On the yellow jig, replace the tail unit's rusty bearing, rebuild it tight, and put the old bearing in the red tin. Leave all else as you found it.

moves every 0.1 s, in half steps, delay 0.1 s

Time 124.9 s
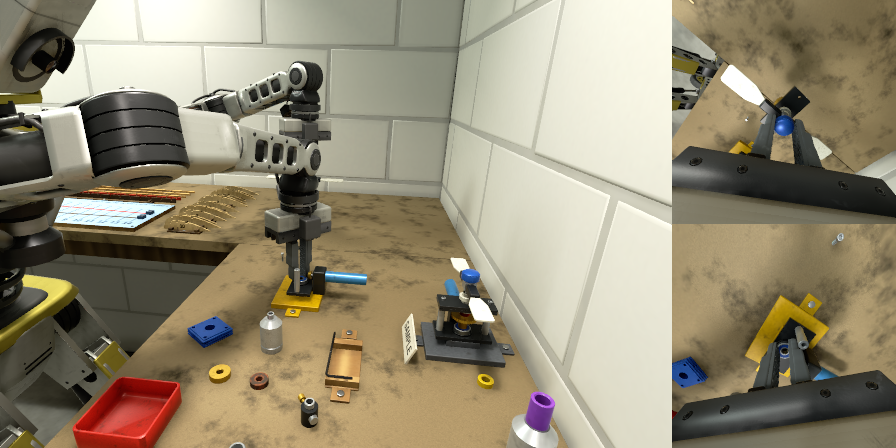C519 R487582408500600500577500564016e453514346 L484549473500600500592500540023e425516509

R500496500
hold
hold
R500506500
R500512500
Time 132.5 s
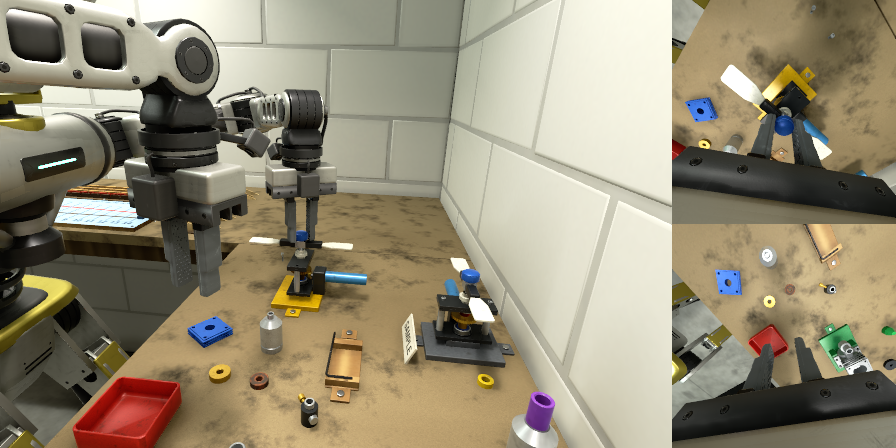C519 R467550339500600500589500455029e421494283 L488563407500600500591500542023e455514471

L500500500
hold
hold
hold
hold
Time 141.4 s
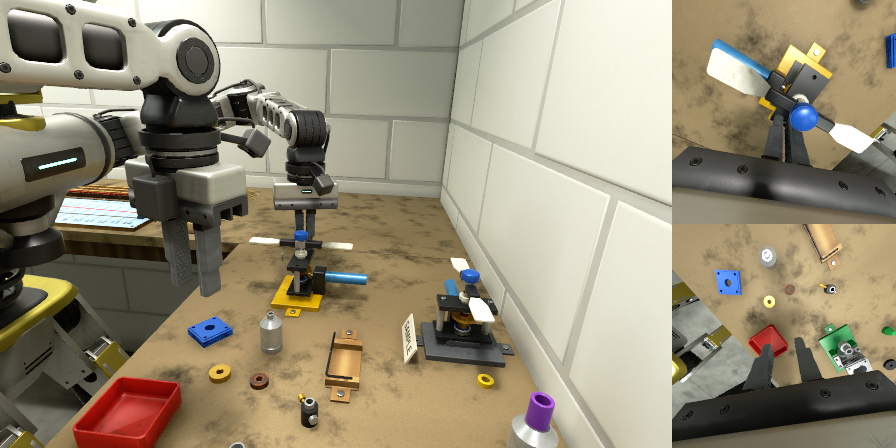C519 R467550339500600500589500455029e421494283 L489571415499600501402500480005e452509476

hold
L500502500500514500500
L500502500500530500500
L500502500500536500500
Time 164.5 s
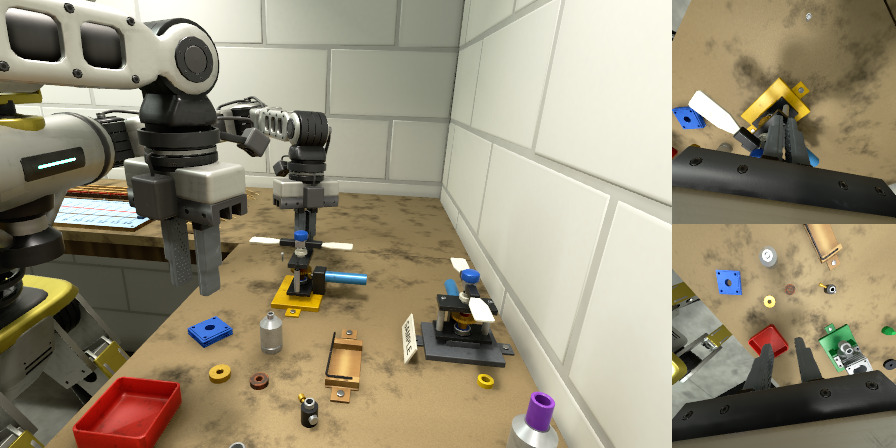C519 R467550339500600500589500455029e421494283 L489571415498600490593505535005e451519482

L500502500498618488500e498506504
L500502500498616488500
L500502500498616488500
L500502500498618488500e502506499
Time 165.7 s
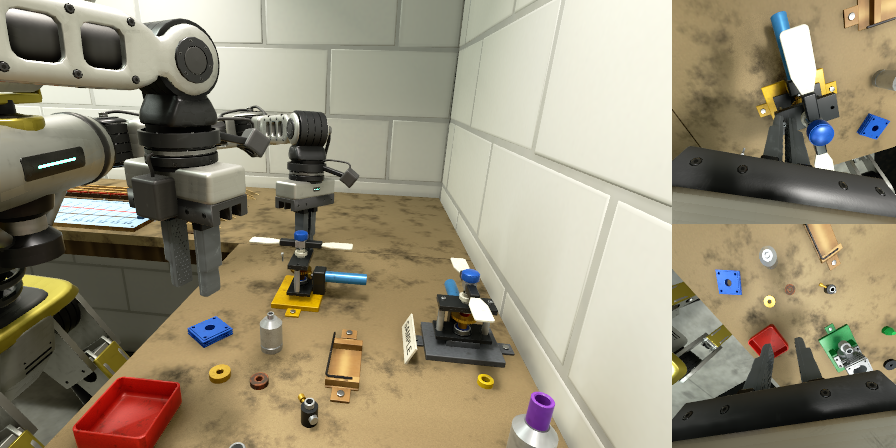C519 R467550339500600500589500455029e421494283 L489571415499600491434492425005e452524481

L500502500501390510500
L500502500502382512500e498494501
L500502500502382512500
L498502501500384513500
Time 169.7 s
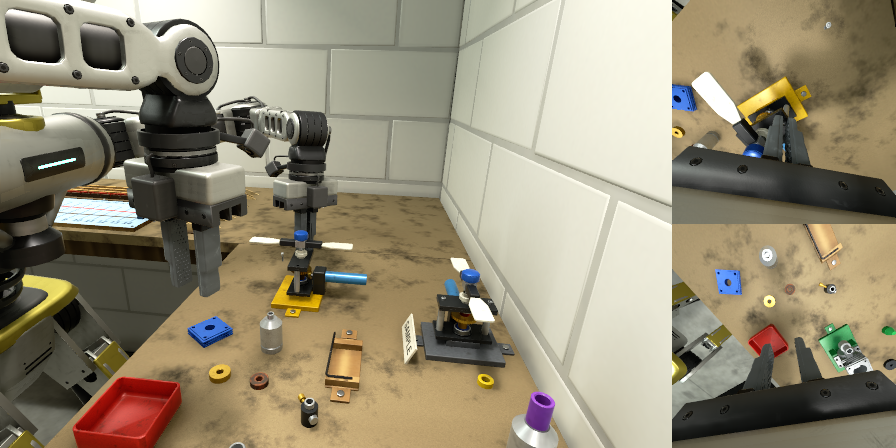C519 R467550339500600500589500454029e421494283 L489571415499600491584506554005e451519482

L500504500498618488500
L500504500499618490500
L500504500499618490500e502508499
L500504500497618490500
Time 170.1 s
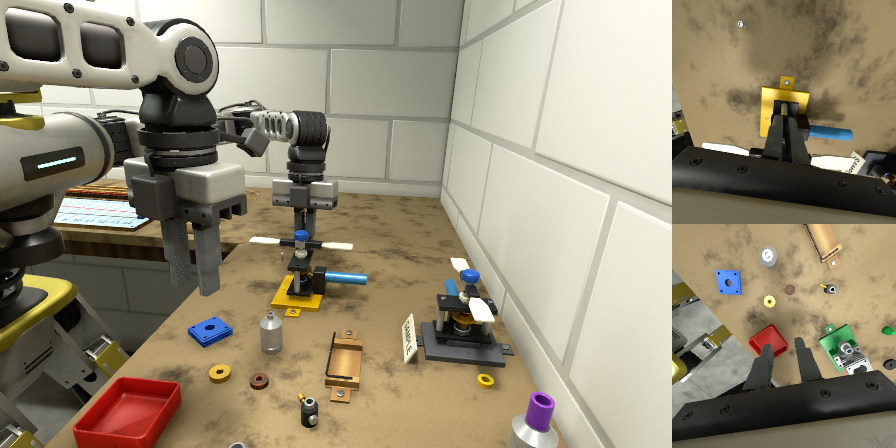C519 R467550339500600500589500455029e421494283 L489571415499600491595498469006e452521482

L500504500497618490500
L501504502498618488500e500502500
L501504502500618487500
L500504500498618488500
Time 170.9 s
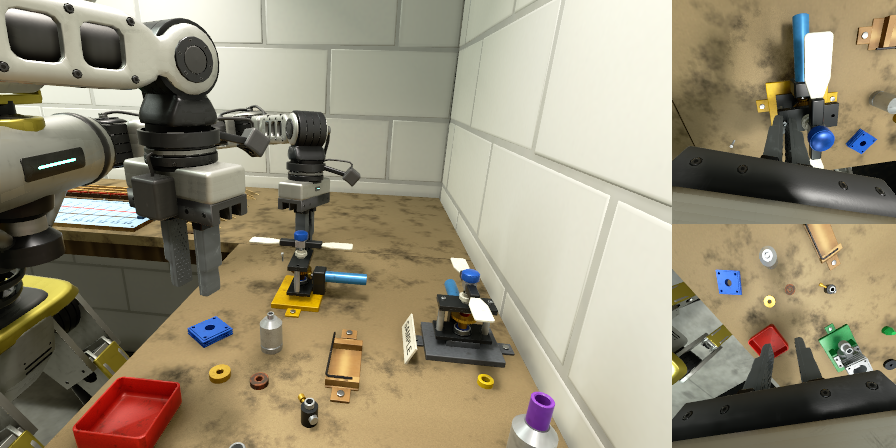C519 R467550339500600500589500455029e421494283 L489571415499600491449492414005e452524482

hold
hold
hold
hold
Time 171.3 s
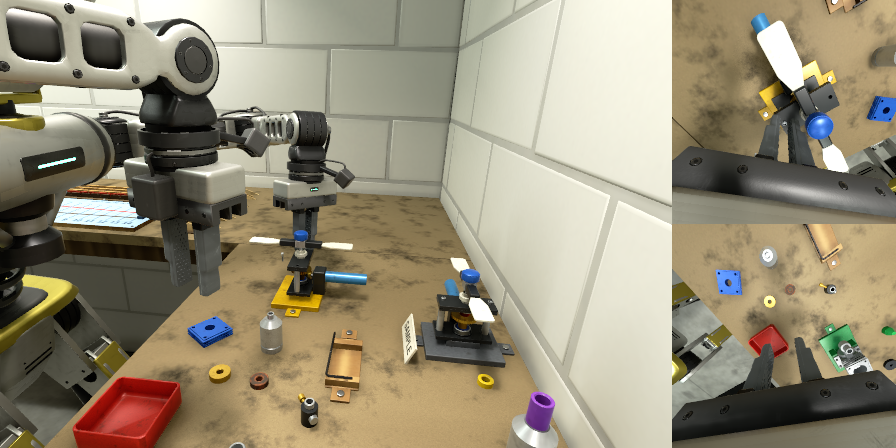C519 R467550339500600500589500455029e421494283 L489571415499600491426493434013e452524482

hold
hold
hold
L501476502
L501446504e497468500
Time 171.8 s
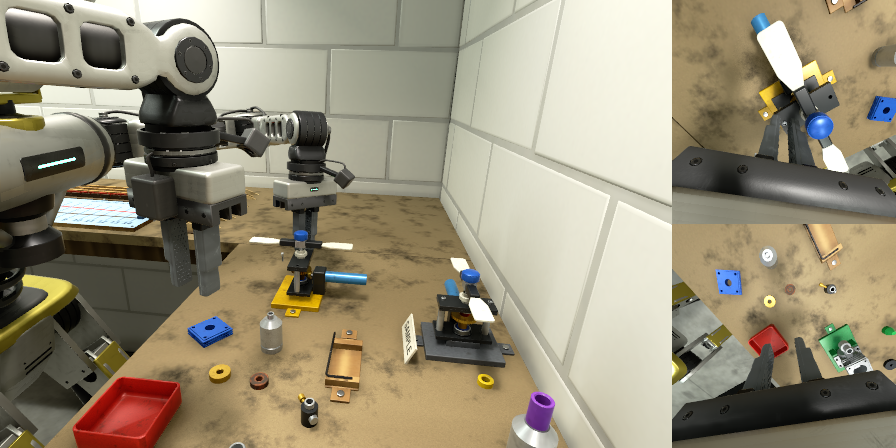C519 R467550339500600500589500455029e421494283 L488571416499600491426493434012e452524482

L502424506
L501422507500496500500
L498442510501474502500
L493468514502450506500
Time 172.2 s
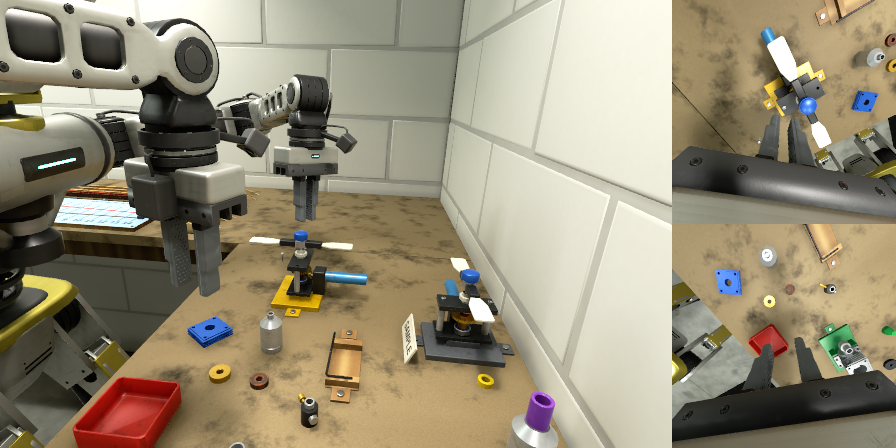C519 R467550339500600500589500454029e421494283 L489555417499600490428493431012e451517481

L490488519502432506500
L488498520502422506500e487488519
L488500520504418507500
L488500520504418507500
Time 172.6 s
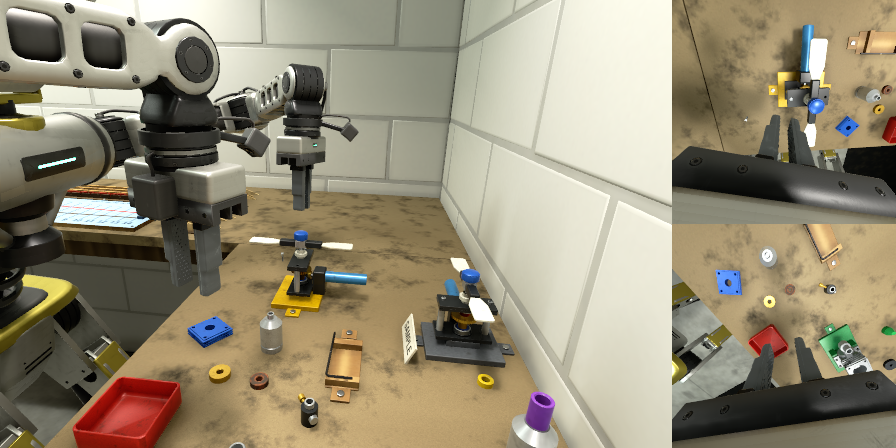C519 R467550339500600500589500455029e421494283 L486553421499600492474492404012e449514484

L488502520502418506500
L488500520504418505500e486490517
L488500520504418505500e488488513
L490500519502418506503e488490513
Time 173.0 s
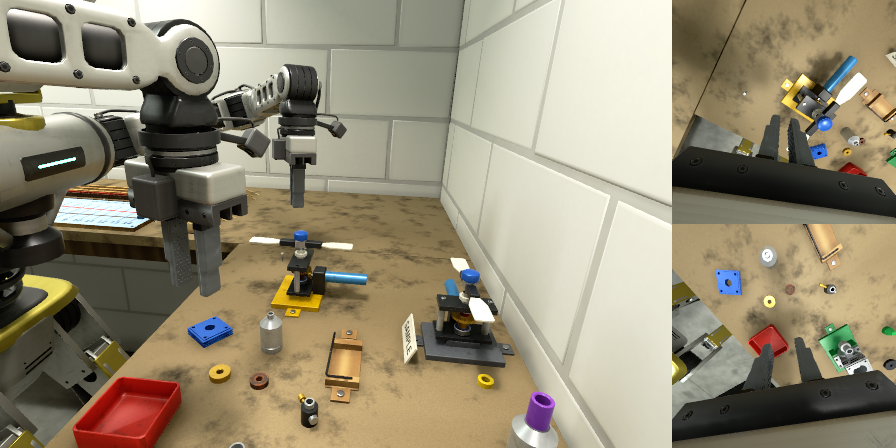C519 R467550339500600500589500455029e421494283 L484553425500600494536494407012e446513488

L490500519502418506500
L488500520504418505500
L488500520503418503500
L488500520503418503500e483490517
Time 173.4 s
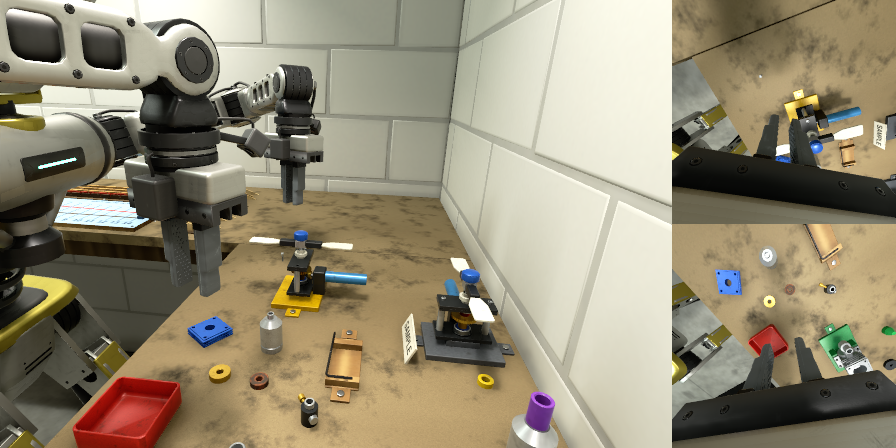C519 R467550339500600500589500455029e421494283 L481553430499600496584498446015e443511491

L488500520503418503500
L488500520503418503500
L488500520503416503500
L490502519503416503500
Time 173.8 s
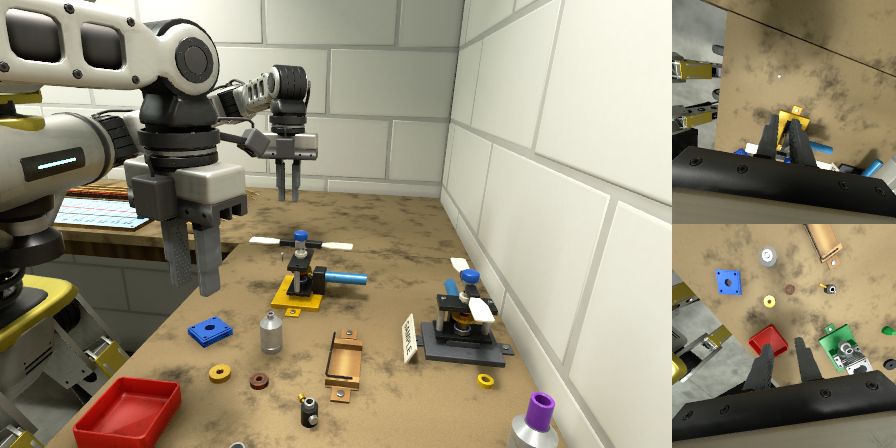C519 R467550339500600500589500455029e421494283 L479553434500600497600500506015e440510495

L491504518503418503500e485490513
L492504515501418502500
L492506515503418500500
L492510515503420500500
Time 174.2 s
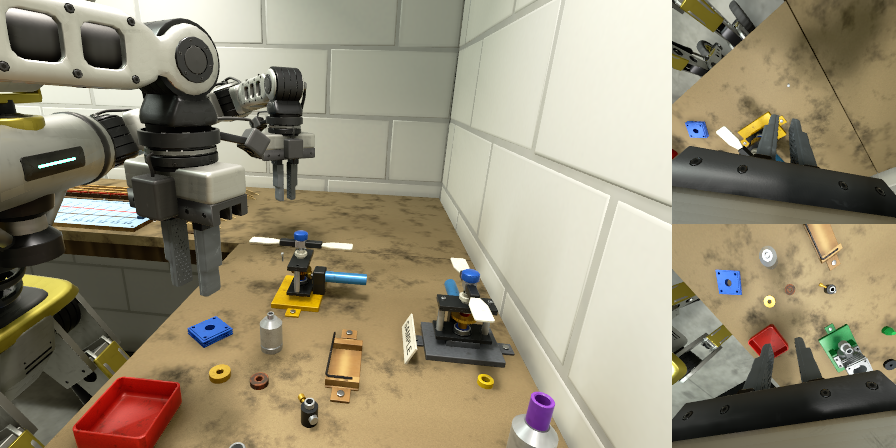C519 R467550339500600500589500455029e421494283 L477554438500600498576501565015e436509498

L490516516501428502500
L491526518501442502500
L493558514500468500500e490516513
L495584510500490500500e493524514
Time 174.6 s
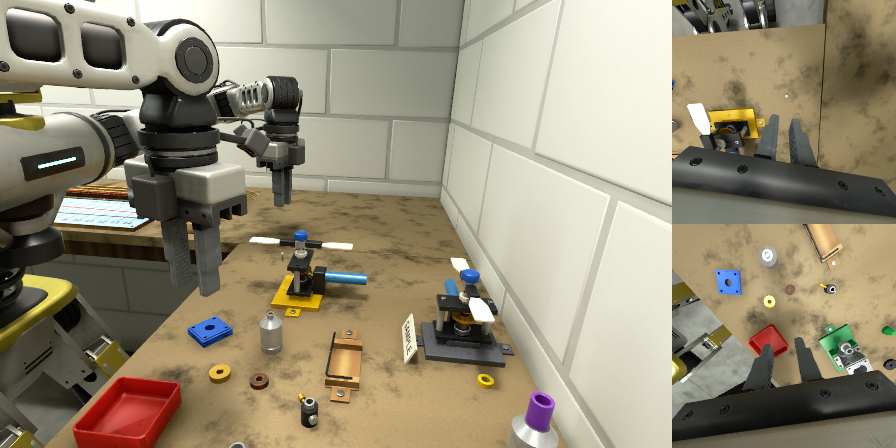C519 R467550339500600500589500455029e421494283 L475559442500600500537500593015e434510501

L497582505
L498564501
L500534500
L500510500
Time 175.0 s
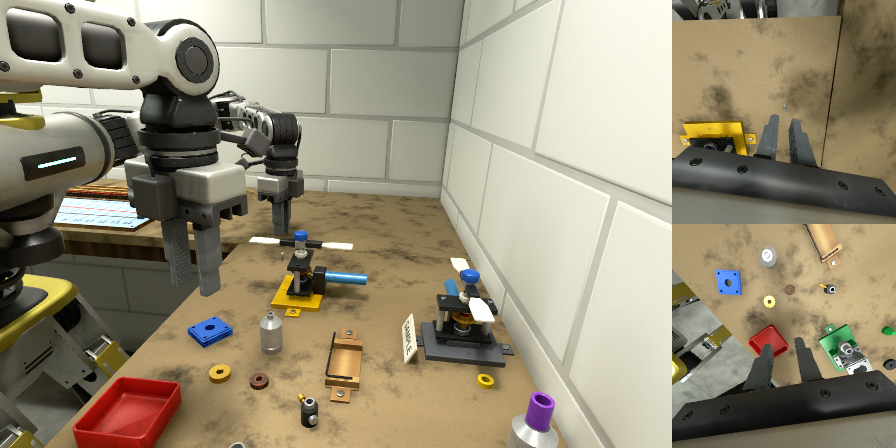C519 R467550339500600500589500455029e421494283 L474575443500600500536500593015e434516502

hold
hold
L500516500
L501534502
L501544502
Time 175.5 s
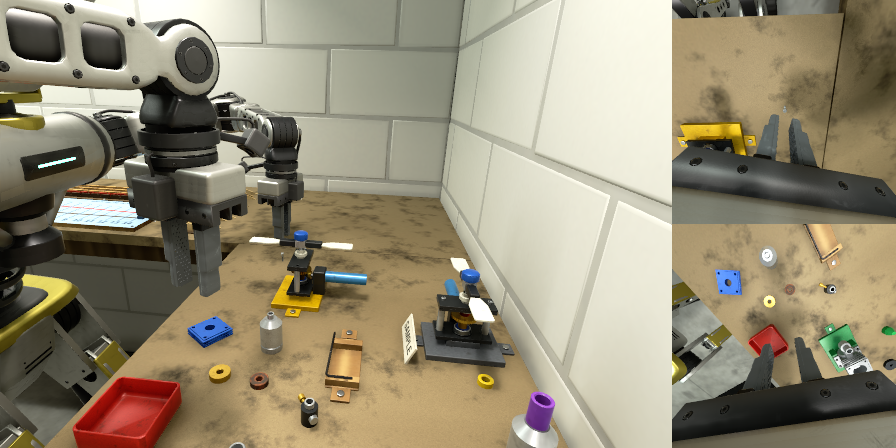C519 R467550339500600500589500455029e421494283 L474577443500600500536500593015e434517503

L500542500
L500532500
L500520500
L500508500
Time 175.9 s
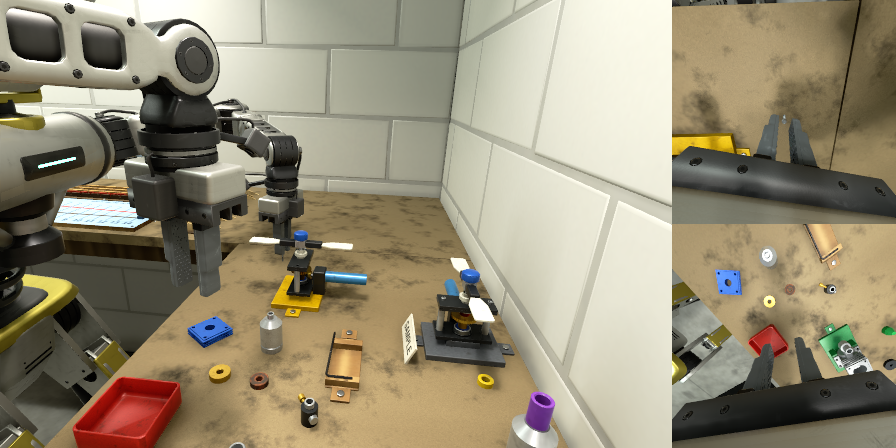C519 R467550339500600500589500455029e421494283 L474586443500600500536500593015e435520502

L500502500
L500500500500500500485
hold
hold
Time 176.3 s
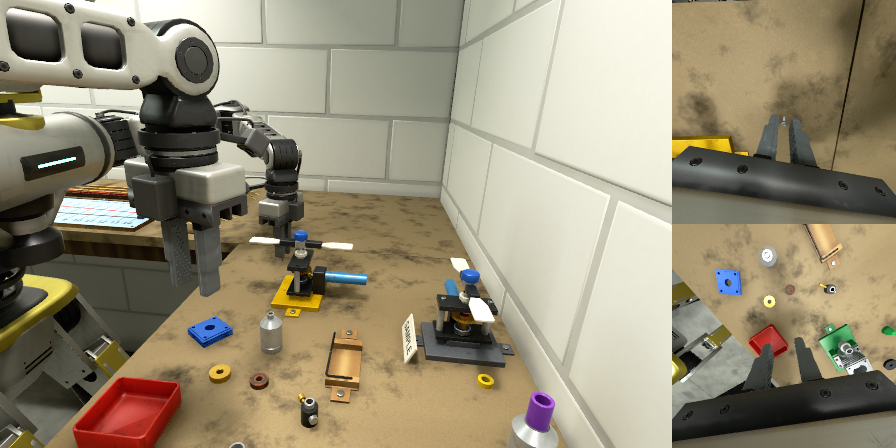C519 R467550339500600500589500455029e421494283 L474587443500600500536500593006e435521502

hold
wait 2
L500470500
L500436500e493472501
L500412500e492462499
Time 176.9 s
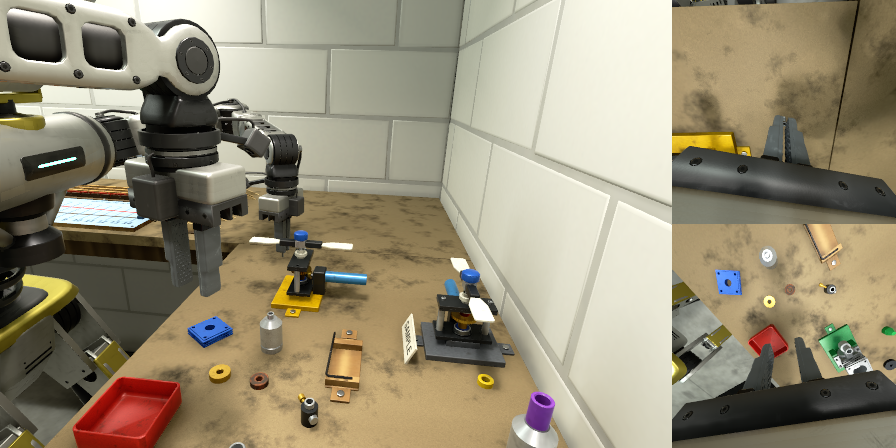C519 R467550339500600500589500455029e421494283 L474582443500600500536500593005e434520503

L500400500e493464498
L500394497e496460493
L502398493500496500500
L506420482500480500500
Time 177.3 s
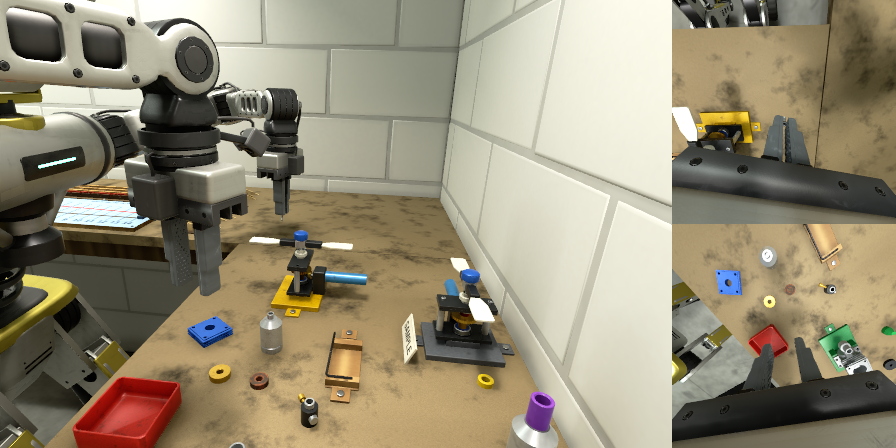C519 R467550339500600500589500455029e421494283 L474560443500600499535500594005e433511502

L510446468501462502500
L512468456501442502500
L514484449500424500500e525470458
L517496443499418498500e525472455
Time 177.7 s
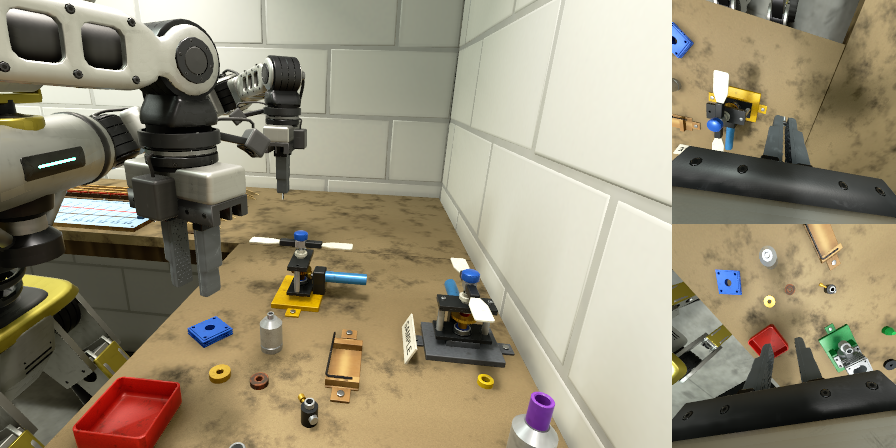C519 R467550339500600500589500455029e421494283 L476549435499600500501500600005e437504496

L518500440500416500500e527476451
L516502439500416500500e528478447
L517500436500416500500e524478445
L518500438500416500500e523480444
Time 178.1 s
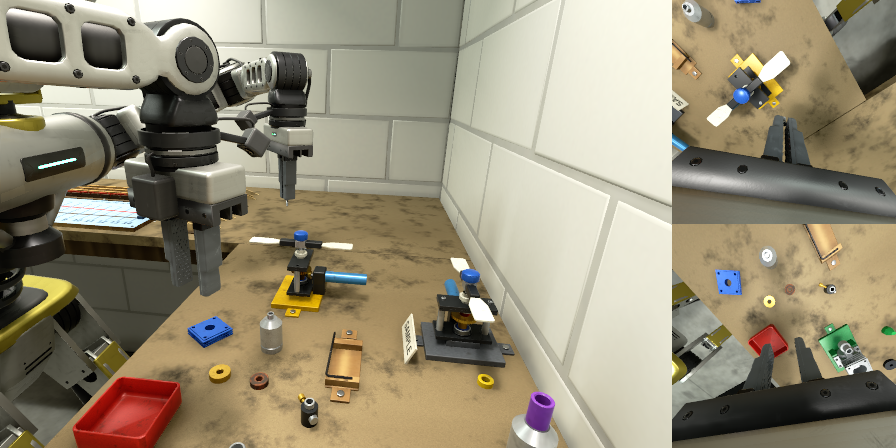C519 R467550339500600500589500455029e421494283 L480549421499600500441499581005e443499485

L518500438500416497500e520482443
L516500439500416497500e516480442
L516502439500418500500e513482439
L516506442500422500500e513488441
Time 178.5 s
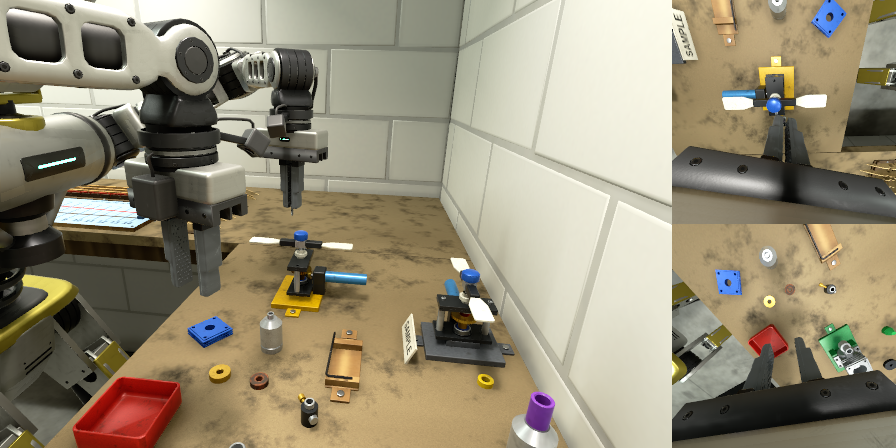C519 R467550339500600500589500455029e421494283 L484549408500600500404500529005e448494471

L515516450499430498500e511494451
L509540471499458498500
L502562490500486500500
L500566500
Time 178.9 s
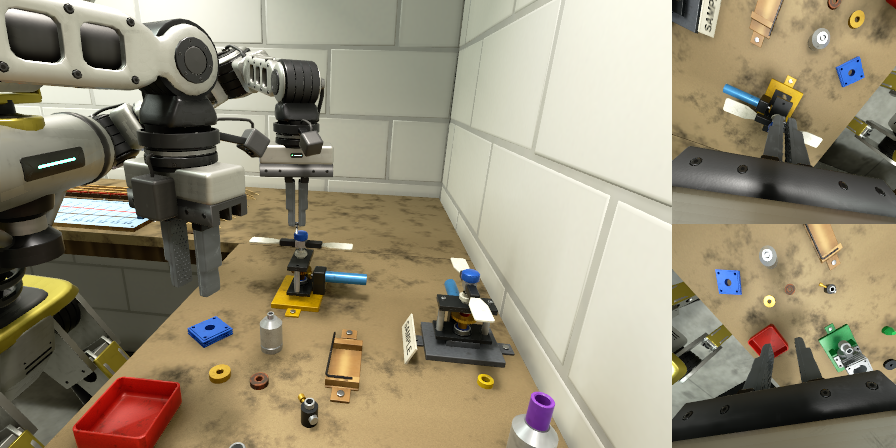C519 R467550339500600500589500455029e421494283 L487555399500600500401500488005e450493461

L498554501
L500530500
L500510500
hold
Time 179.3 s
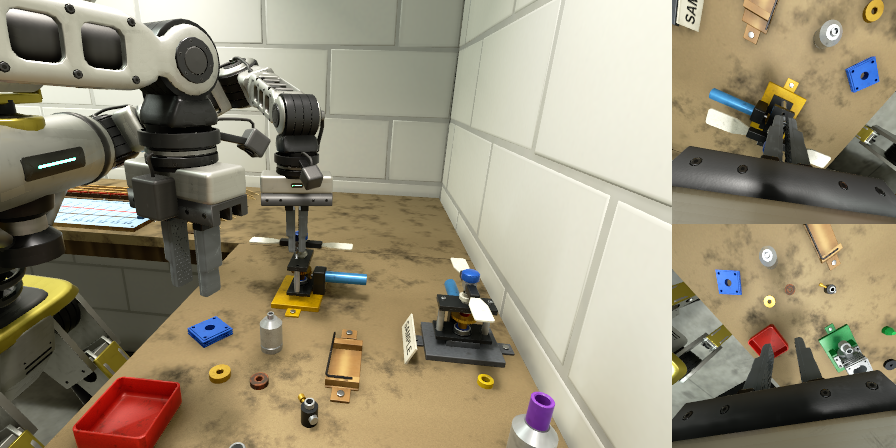C519 R467550339500600500589500455029e421494283 L487565399500600500401500488005e453498461

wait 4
L500502500
L501508502
L501512502
L500512500
L500512500
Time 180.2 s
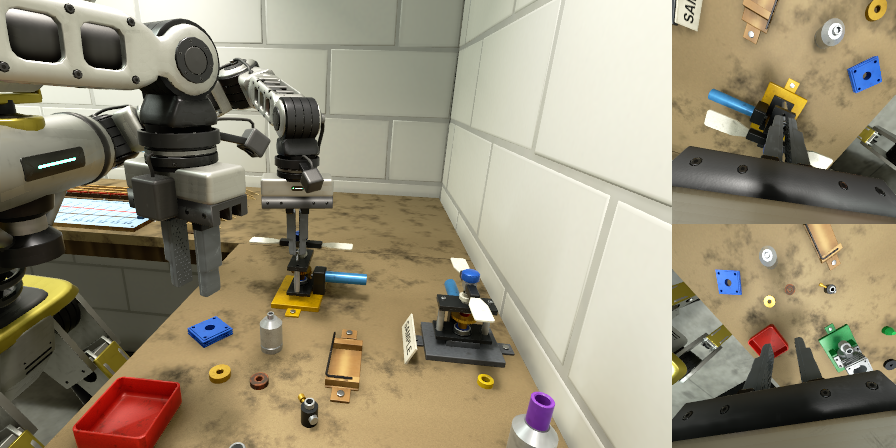C519 R467550339500600500589500455029e421494283 L487566399500600500401500488005e453499461

L498512501
L498510501
L500510500
L500512500
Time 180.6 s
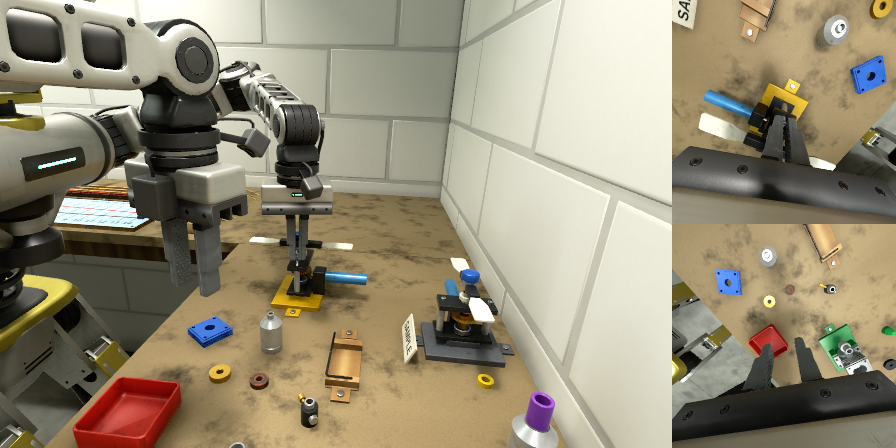C519 R467550339500600500589500455029e421494283 L487569399500600500401500488005e454500461

L500512500
L500510500e500498494
L500510500
L500508500
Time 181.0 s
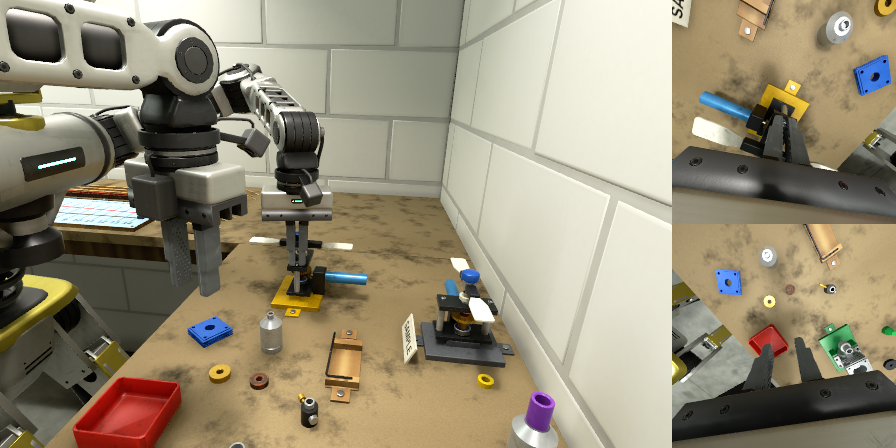C519 R467550339500600500589500455029e421494283 L487571399500600500401500488005e454500461

L500500500
hold
hold
hold
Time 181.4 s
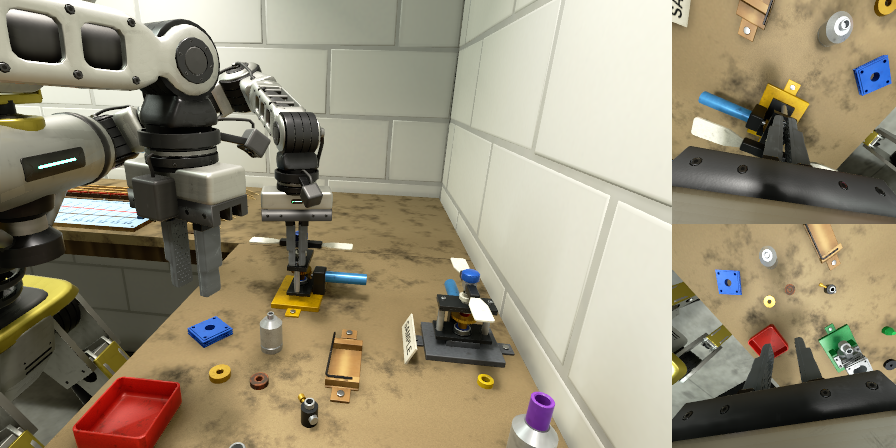C519 R467550339500600500589500455029e421494283 L487571399500600501401500488005e454500461

hold
hold
L500500500503512500500
L500502500506530500500
L500502500504564499500
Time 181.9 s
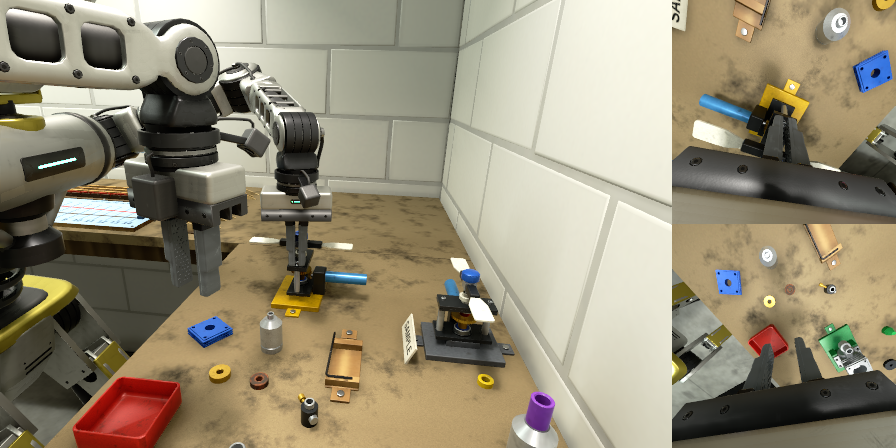C519 R467550339500600500589500455029e421494283 L487571399500600502400500495005e454500461

L500502500501596502500
L500502500501610504500e505516506
L498502501501612504500
L498502501501614504500
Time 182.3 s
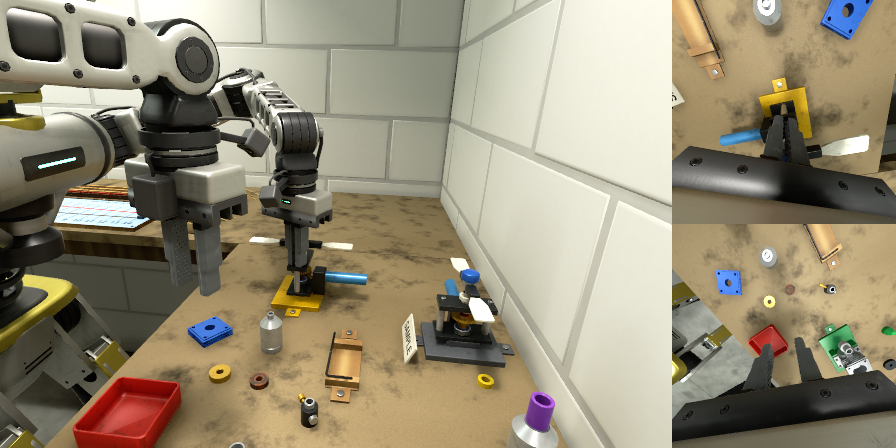C519 R467550339500600500589500455029e421494283 L487571399501600503422499562005e455503461

L498502501501614504500e504516505
L498502501501614504500
L498502501501614504500e504514502
L498502501502614506500
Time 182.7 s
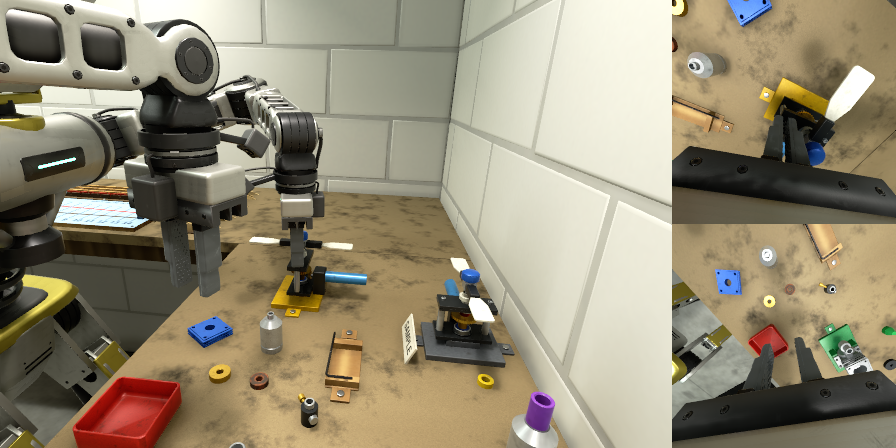C519 R467550339500600500589500455029e421494283 L487571399501600503497497600005e456507462

L498502501502614506500
L500502503501612504500e503512503
L500502503501612504500
L500502503501614504500
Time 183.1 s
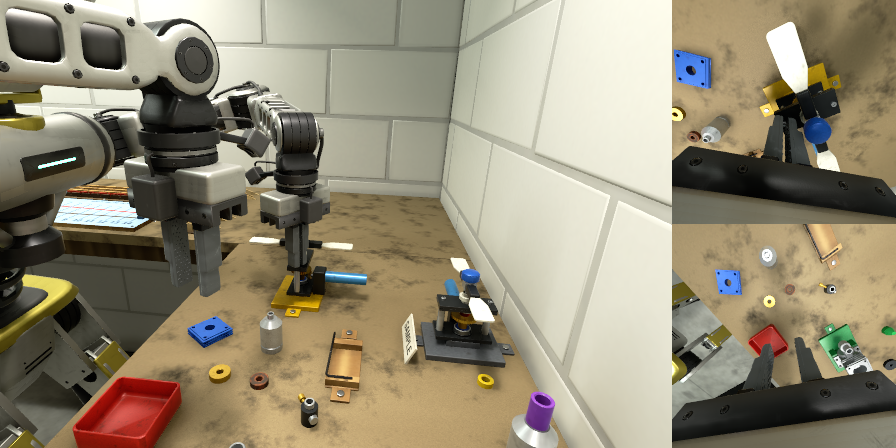C519 R467550339500600500589500455029e421494283 L487571399501600503575498567005e457510463

L500502503501614504500e501510502
L500502503501614504500
L500502503503614503500
L500502503501614504500e501508502
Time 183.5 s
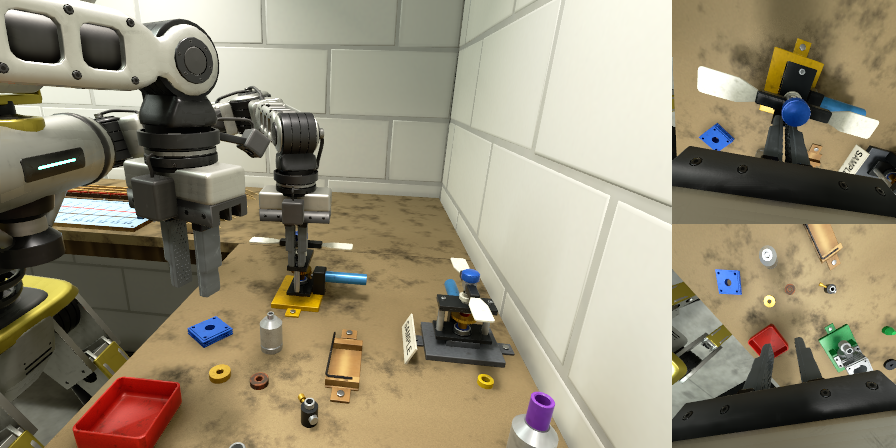C519 R467550339500600500589500454029e421494283 L487571399500600503599500485005e457513463

L500502503501614504500
L500502503501612504500
L500502503500612503500e501506502
L500502503500614503500
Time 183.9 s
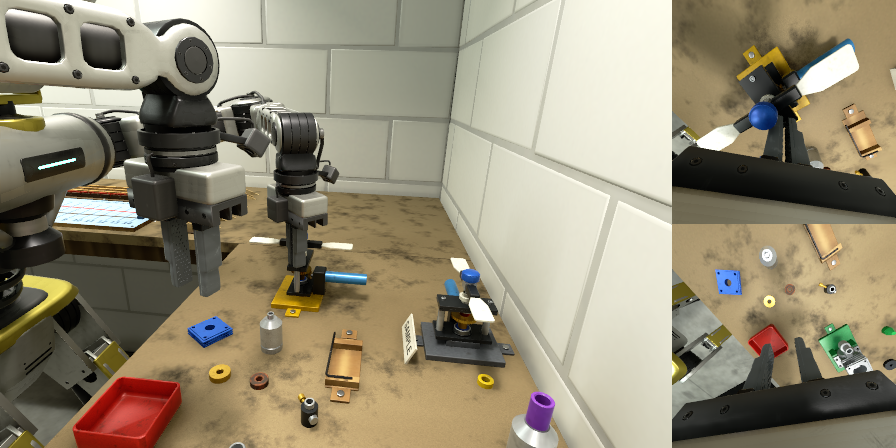C519 R467550339500600500589500455029e421494283 L487571399500600503553502415005e458515463

L500502503503614503500
L501502502501614504500e502506499
L501502502501614504500
L501502502500614503500
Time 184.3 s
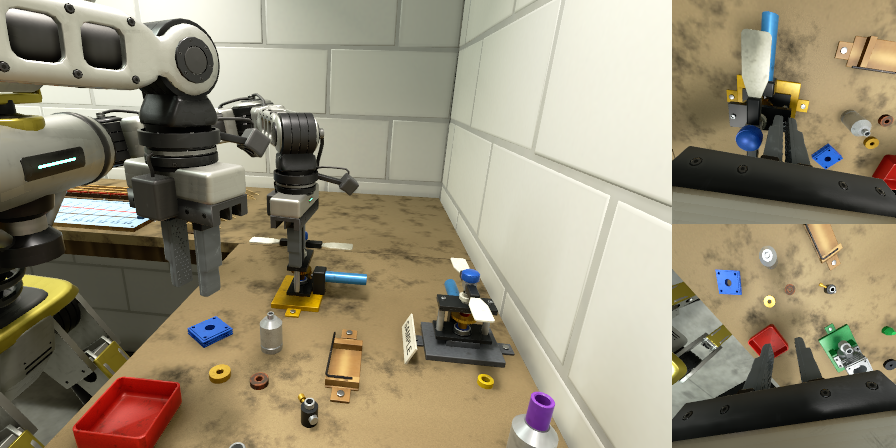C519 R467550339500600500589500455029e421494283 L487571399500600503469503405005e458517464

L501502502503606503510
L501500502507566502507e502496487
L500500500513514500500
L500500500509454495500
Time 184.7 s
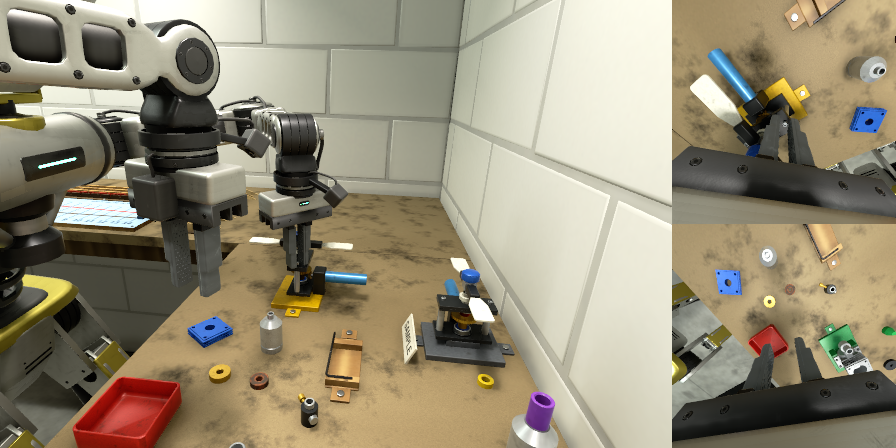C519 R467550339500600500589500455029e421494283 L487571399501600507420505440012e458518463

L500500500502406490500
L500500500499386490500e499490498
L500500500499382490500
L500500500498382488500
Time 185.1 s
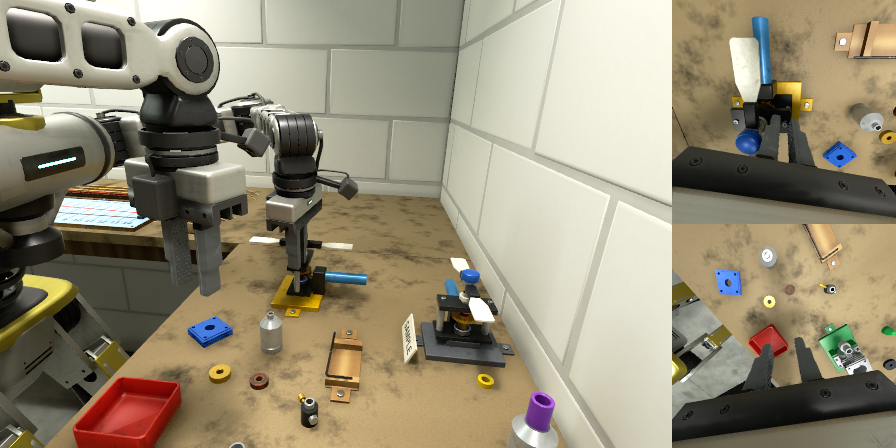C519 R467550339500600500589500455029e421494283 L487571399501600510477510403012e459516460

L500500500498384488500e497490503
L500500500498384488500
L500500500499382490500
L498500501499382490500e499488496
